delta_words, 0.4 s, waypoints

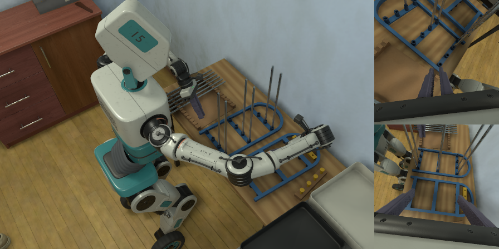R 303 1232 865, -28 84 47, 86 1 50, 128. L -35 1378 1166, 35 86 -38, -23 -32 -92, 15. Base. Camera 2189, -6 78 63, 100 8 0

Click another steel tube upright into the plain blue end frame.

R right 0 L left 32 down 10 away 54 tipaway 3 ccw 15 tipleft 21 B500500500
